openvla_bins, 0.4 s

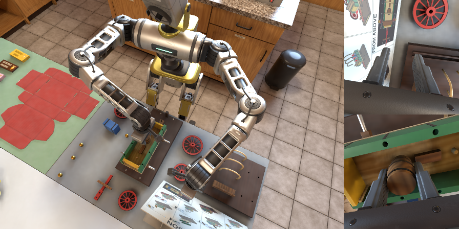R -118 107 864, -2 48 88, -45 78 -43, 38. L 75 287 766, -2 47 88, 52 -75 41, 36. Base. Camera 953, 2 -48 -88

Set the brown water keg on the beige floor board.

128 131 134 129 127 127 69 128 128 128 128 128 128 83 128 128 128
